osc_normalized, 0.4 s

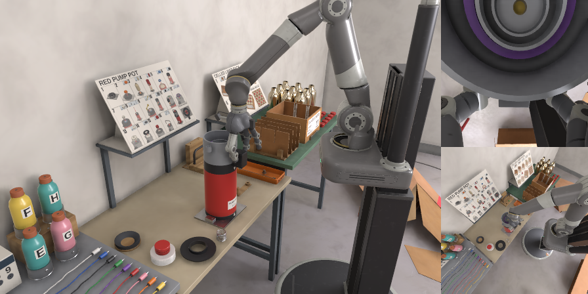R 468 59 310, -3 -2 -100, -38 -92 3, 44, tips 0 -35 175, 30 98 175, 0 32 177, -30 98 175. Base. Camera 286 1308 930, 18 -89 -42, -98 -20 -1

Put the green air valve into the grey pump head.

[0.000, 0.000, 0.006, 0.000, 0.000, 0.000, 0.32, 0.000, 0.001, 0.007, 0.000, 0.086, -0.064, 0.000, -0.002, 0.006, 0.000, 0.089, -0.067, 0.000, 0.000, 0.000]
